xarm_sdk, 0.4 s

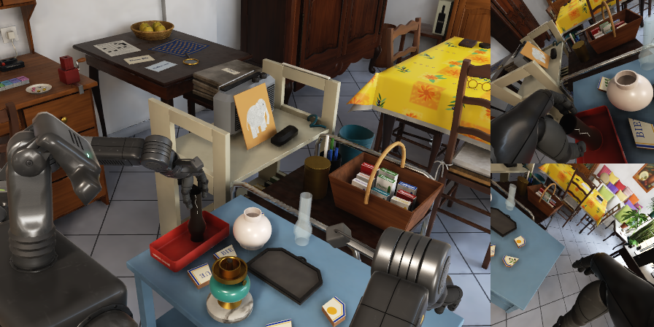R 361 -482 361, 0 0 -100, 100 0 0, 96, tips 15 -12 123, 21 106 124, 4 106 125, -13 107 122, -28 104 102. L 582 198 144, 4 -12 -99, -96 -27 -1, 48, tips 14 -15 124, 24 -78 125, 6 -77 125, -10 -41 60, -22 -40 54. Base. Camera -165 -614 919, 65 55 -51, 65 -76 2
right.set_servo_cartesian([361.4, -482.4, 360.7, -179.9, -0.2, 90.1])
right.set_gripper_position(850)
right.move_thumb(15.0, -12.0, 123.1)
right.move_index(21.1, 105.6, 124.2)
right.move_middle(4.0, 106.3, 125.3)
right.move_ring(-12.5, 106.7, 121.6)
right.move_little(-28.1, 104.4, 102.2)
left.set_servo_cartesian([582.4, 198.3, 143.9, -179.7, -7.3, -74.4])
left.set_gripper_position(422)
left.move_thumb(14.5, -15.0, 124.3)
left.move_index(24.1, -77.9, 125.5)
left.move_middle(6.2, -77.5, 125.1)
left.move_ring(-9.9, -41.5, 60.2)
left.move_little(-21.7, -40.5, 54.0)
base.move(0.0, 0.0, 0.0)

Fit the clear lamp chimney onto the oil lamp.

right.set_servo_cartesian([361.3, -482.3, 360.7, -179.9, -0.2, 90.1])
left.set_servo_cartesian([583.9, 196.8, 169.3, -179.7, -7.3, -74.4])
left.set_gripper_position(425)
left.move_thumb(14.5, -15.5, 124.3)
left.move_index(24.0, -77.9, 125.6)
left.move_middle(6.1, -78.3, 125.0)
left.move_ring(-9.8, -40.7, 64.5)
left.move_little(-21.5, -39.8, 57.9)
base.move(0.0, -0.1, 0.0)
